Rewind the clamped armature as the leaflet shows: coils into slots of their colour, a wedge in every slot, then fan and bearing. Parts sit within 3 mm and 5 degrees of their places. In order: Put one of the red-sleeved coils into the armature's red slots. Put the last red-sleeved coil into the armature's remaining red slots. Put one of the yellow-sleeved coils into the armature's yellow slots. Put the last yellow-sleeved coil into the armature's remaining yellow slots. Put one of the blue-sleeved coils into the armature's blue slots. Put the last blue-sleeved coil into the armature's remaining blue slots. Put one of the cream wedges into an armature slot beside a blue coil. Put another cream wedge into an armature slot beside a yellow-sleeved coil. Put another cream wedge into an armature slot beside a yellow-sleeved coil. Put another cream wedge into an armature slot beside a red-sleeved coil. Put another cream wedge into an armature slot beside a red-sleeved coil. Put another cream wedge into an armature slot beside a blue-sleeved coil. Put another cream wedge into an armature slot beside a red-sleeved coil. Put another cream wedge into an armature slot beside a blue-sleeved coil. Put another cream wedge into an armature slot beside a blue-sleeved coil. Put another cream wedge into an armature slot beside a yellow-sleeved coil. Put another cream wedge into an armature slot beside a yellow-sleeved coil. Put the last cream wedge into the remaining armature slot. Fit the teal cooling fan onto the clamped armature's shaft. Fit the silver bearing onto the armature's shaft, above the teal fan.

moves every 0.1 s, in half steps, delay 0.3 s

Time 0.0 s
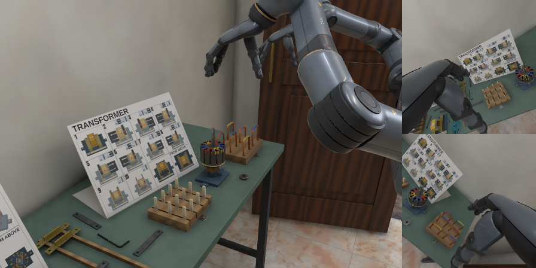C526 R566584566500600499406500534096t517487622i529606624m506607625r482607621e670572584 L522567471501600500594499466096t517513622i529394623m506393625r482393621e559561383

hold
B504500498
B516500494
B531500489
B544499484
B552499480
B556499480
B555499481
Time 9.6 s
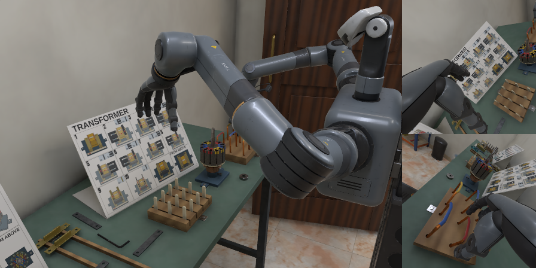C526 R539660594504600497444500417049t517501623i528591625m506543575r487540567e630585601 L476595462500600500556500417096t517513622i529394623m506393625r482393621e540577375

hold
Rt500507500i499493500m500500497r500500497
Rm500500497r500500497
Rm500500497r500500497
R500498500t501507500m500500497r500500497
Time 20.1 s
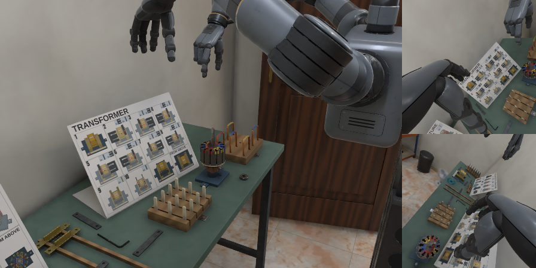C526 R507581531499600500443499418050t517501624i528591625m506544575r487540566e599527592 L476553462500600500556500417096t517513622i529394623m506393625r482393621e540535375

R487498506499504504500
R475498514499510509500
R464496520498512513500
R452492527498516520500
R439486534496520526500
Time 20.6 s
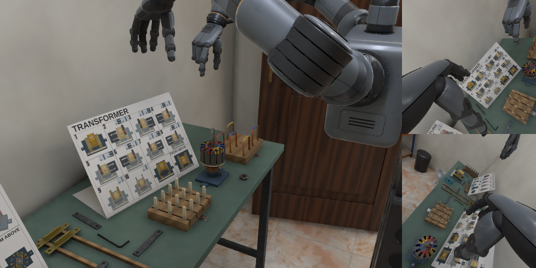C526 R505581532496600499441497419050t517501624i528591625m506544575r487540566e599527592 L476552462500600500556500417096t517513622i529394623m506393625r482393621e540535375

R433480542496522533500
R429474547495522537500e508500504
R429468547493518540500e505500503
R433460548493514544500e508502504
R441452546491510547500e508506506
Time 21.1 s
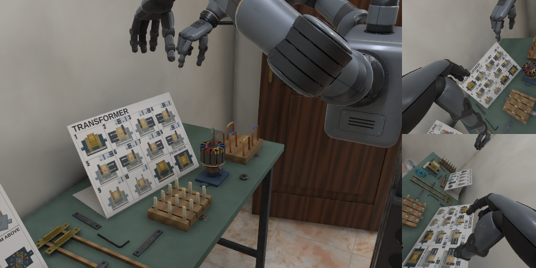C526 R486576543470595498430477432050t517501624i528591625m506544575r487540566e600529593 L476552462500600500556500417096t517513622i529394623m506393625r482393621e540534375

R452446540490504549500e508506506
R468448531490494549500e510506505
R483450520491484547500e508508506
R501458510495478537500e508508506
R517476507497476524500e510506505
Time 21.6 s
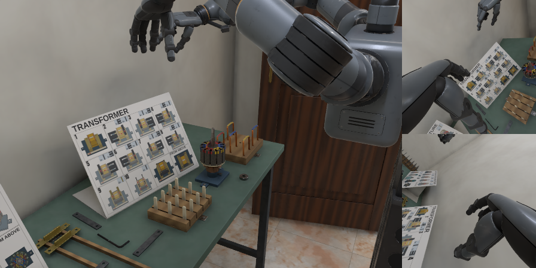C526 R471564553436577495441447440050t517501624i528591625m506544575r487540566e601530594 L476553462500600500556500417096t517513622i529394623m506393625r482393621e540534375

R528494508500478508500e512502505
R536512508505478496500e514498504
R542528508508478487500e511496503
R547544510510478478500e511496501
R553558515512480471500e509498501
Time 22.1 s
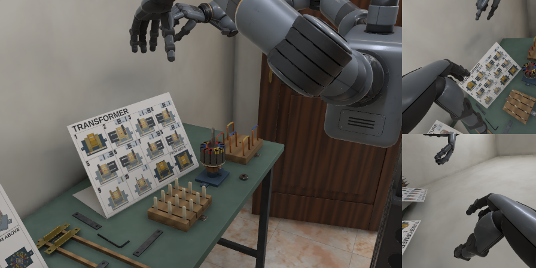C526 R473557555423561479467434432050t517501624i528591625m506544575r487540566e604531595 L476552462500600500556500417096t517513622i529394623m506393625r482393621e540535375

R558570520514482464500e509498501
R563576529517486459500e509496501
R565576534519492459500e511496501
R567574540518496457500e508494500
R566572544518498457500e506496500
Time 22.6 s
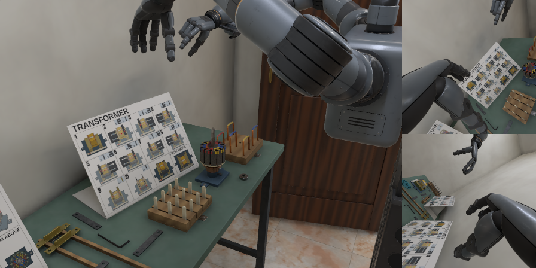C526 R489573559445580475466451420050t517501624i528591625m506544575r487540566e607530596 L476552462500600500556500417096t517513622i529394623m506393625r482393621e540534375

R562564544519502459500e506498500
R556558545518504463500e506498500
R551546543515504468500e504496499
R543536537513506473500e504496499
R534528527511506480500e502498499
